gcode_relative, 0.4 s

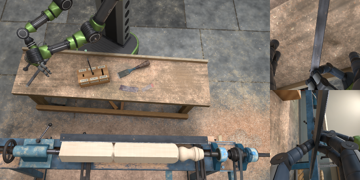R 529 -126 139, 34 94 0, 1 0 100, 0, tips 0 -8 143, 12 11 147, -12 8 146. L 582 -119 141, 0 1 -100, 0 -100 -1, 126, tips 0 75 145, 12 -74 147, -12 -74 147. Base. Camera 861 705 1422, -35 -16 -92, -51 86 5

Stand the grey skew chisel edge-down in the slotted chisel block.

T1 G91 G1 X-0.6 Y2.5 Z1.8 A0.4 B0.8 C-0.2 S0.0
T1 M100 (index) 0.0 -1.4 -1.3
T2 G91 G1 X-0.2 Y-0.3 Z38.8
